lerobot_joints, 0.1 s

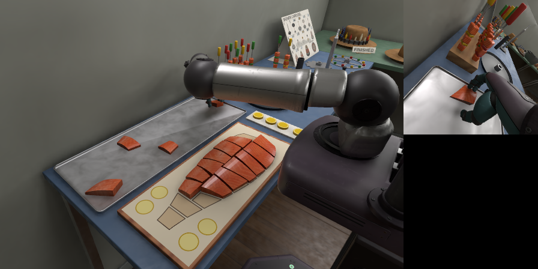R joints -17 93 -76 66 54 54 62, 620 -268 24, 0 -1 -100, -11 -99 1, 54, tips 15 13 124, 24 81 125, 6 81 125, -9 40 66, -21 39 60. Torso joints 780. Base. Camera 21 580 571, 51 -64 -57, -77 -63 2
{"j1.pos": -17.3, "j2.pos": 93.2, "j3.pos": -76.2, "j4.pos": 66.5, "j5.pos": 54.1, "j6.pos": 53.6, "j7.pos": 62.2, "grip.pos": 56, "thumb_x.pos": 15.0, "thumb_y.pos": 12.6, "thumb_z.pos": 124.2, "index_x.pos": 23.9, "index_y.pos": 81.4, "index_z.pos": 125.3, "middle_x.pos": 6.0, "middle_y.pos": 81.5, "middle_z.pos": 124.8, "ring_x.pos": -9.4, "ring_y.pos": 39.9, "ring_z.pos": 66.4, "little_x.pos": -21.4, "little_y.pos": 38.8, "little_z.pos": 59.7, "t1.pos": 780.0, "forward.pos": 0.0, "left.pos": 0.0, "turn_left.pos": 0.0}

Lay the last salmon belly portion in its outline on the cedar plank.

{"j1.pos": -18.1, "j2.pos": 93.5, "j3.pos": -75.9, "j4.pos": 66.5, "j5.pos": 54.1, "j6.pos": 53.9, "j7.pos": 62.9, "grip.pos": 55, "thumb_x.pos": 15.1, "thumb_y.pos": 12.6, "thumb_z.pos": 124.2, "index_x.pos": 23.7, "index_y.pos": 80.5, "index_z.pos": 125.3, "middle_x.pos": 6.8, "middle_y.pos": 81.3, "middle_z.pos": 125.0, "ring_x.pos": -9.5, "ring_y.pos": 39.9, "ring_z.pos": 66.5, "little_x.pos": -21.3, "little_y.pos": 38.8, "little_z.pos": 59.8, "t1.pos": 779.8, "forward.pos": -0.1, "left.pos": 0.0, "turn_left.pos": 0.0}
